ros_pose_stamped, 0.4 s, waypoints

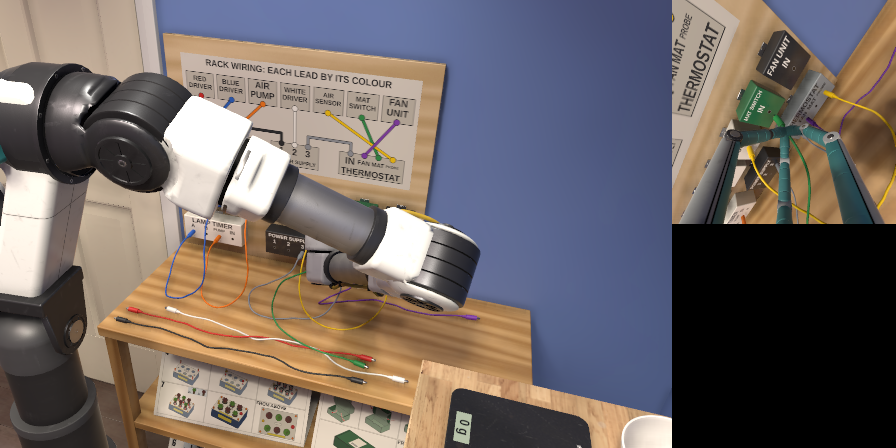R 599 -390 946, 84 -9 -54, -54 6 -84, 0, tips 0 0 199, 3 5 201, -5 4 201. Base. Camera -521 -507 1629, 86 12 -50, 17 -99 4
pose: {position: {x: 0.5985, y: -0.3900, z: 0.9460}, orientation: {x: -0.586, y: 0.654, z: -0.355, w: 0.322}}
gripper: {position: 0.0000}
thumb: {thumb_x: 0.0000, thumb_y: -0.0003, thumb_z: 0.1985}
index: {index_x: 0.0030, index_y: 0.0048, index_z: 0.2014}
middle: {middle_x: -0.0050, middle_y: 0.0043, middle_z: 0.2008}
base: {forward: 0.0000, left: 0.0000, turn_left: 0.000}

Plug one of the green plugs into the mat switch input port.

pose: {position: {x: 0.6145, y: -0.3921, z: 0.9500}, orientation: {x: -0.619, y: 0.649, z: -0.321, w: 0.304}}
gripper: {position: 0.0619}
thumb: {thumb_x: 0.0000, thumb_y: 0.0289, thumb_z: 0.1838}
index: {index_x: -0.0378, index_y: -0.0216, index_z: 0.1743}
middle: {middle_x: 0.0343, middle_y: -0.0196, middle_z: 0.1760}
base: {forward: 0.0000, left: 0.0005, turn_left: 0.000}
